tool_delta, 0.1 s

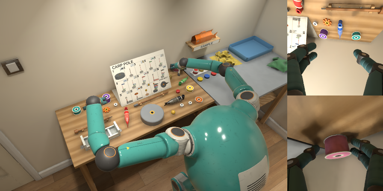R 283 1129 1369, -6 76 64, -99 -12 5, 68, tips 0 -43 145, 12 42 147, -12 42 147. L -274 924 792, -18 76 62, -91 11 -40, 81, tips 0 50 146, 12 -48 147, -12 -48 147. Base. Camera 1151, 0 73 68, 100 0 0

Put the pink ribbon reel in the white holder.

R500500500500500500495t500509500i500491500m500511500 L500500500500500500501t500500500i500500500m500500500
